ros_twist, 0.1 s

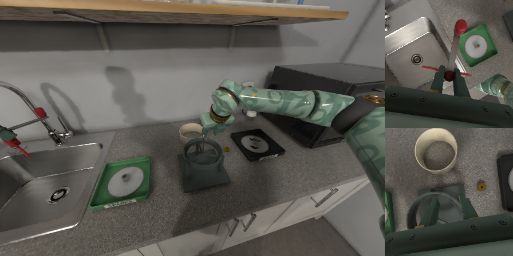R 543 -198 151, 39 4 -92, 7 -100 -1, 42. L 515 368 282, 24 -23 -94, -68 -74 0, 19. Base. Head -15 35. Camera 152 -22 479, 79 -20 -58, -25 -97 0

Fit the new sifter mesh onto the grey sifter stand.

right_twist: {linear: {x: -0.021, y: 0.235, z: 0.007}, angular: {x: -0.01, y: 0.01, z: 0.44}}
right_gripper: {position: 0.042}
left_twist: {linear: {x: 0.000, y: 0.000, z: 0.000}, angular: {x: 0.00, y: 0.00, z: 0.00}}
left_gripper: {position: 0.000}
cmd_vel: {linear: {x: 0.000, y: 0.000}, angular: {z: 0.00}}
head: {pan: 0.00, tilt: 0.00}
